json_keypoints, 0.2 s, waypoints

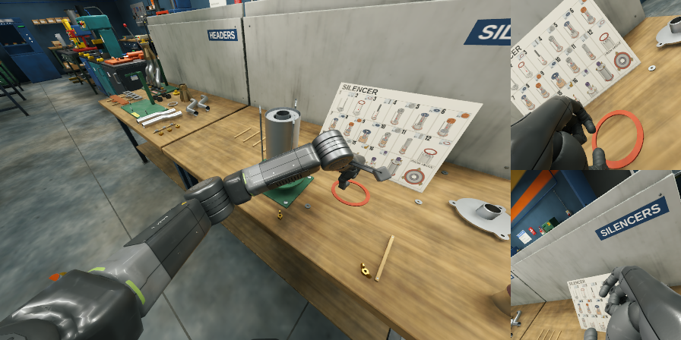R 591 -311 449, 32 88 -35, 94 -34 0, 29, tips 16 16 107, 16 77 108, 6 44 74, -10 40 66, -21 39 59. L 630 -63 91, 12 -10 -99, -89 43 -15, 12, tips 17 -28 106, 17 -66 108, 6 -44 74, -10 -40 66, -21 -39 60. Base. Head 23 32. Camera 165 32 504, 68 33 -66, 38 -92 -7
{"right": {"points": [552.5, -416.8, 490.1, 567.8, -302.6, 448.6, 613.9, -319.3, 448.5], "thumb": [15.8, 16.4, 106.8], "index": [16.0, 77.3, 107.6], "middle": [6.2, 43.7, 74.2], "ring": [-9.9, 40.2, 65.8], "little": [-20.9, 38.7, 59.1]}, "left": {"points": [615.8, -51.7, 209.1, 615.8, -56.3, 88.2, 644.1, -70.1, 92.9], "thumb": [17.4, -28.0, 106.4], "index": [17.5, -65.9, 108.2], "middle": [6.5, -44.0, 74.0], "ring": [-9.7, -40.1, 66.2], "little": [-21.4, -39.0, 59.7]}, "base": [0.0, 0.0, 0.000], "head": [0.395, 0.556]}

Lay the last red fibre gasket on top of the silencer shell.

{"right": {"points": [552.5, -416.5, 490.1, 567.9, -302.4, 448.4, 613.8, -319.0, 448.4], "thumb": [15.7, 17.1, 106.7], "index": [15.6, 77.3, 107.6], "middle": [6.2, 43.7, 74.3], "ring": [-9.9, 40.4, 65.8], "little": [-20.6, 38.6, 59.1]}, "left": {"points": [614.9, -55.4, 170.0, 615.8, -57.0, 48.9, 644.3, -71.1, 53.6], "thumb": [16.9, -27.4, 106.0], "index": [17.4, -66.0, 108.2], "middle": [6.5, -44.0, 74.1], "ring": [-9.7, -40.1, 66.3], "little": [-21.2, -39.0, 59.7]}, "base": [0.2, 0.1, 0.000]}
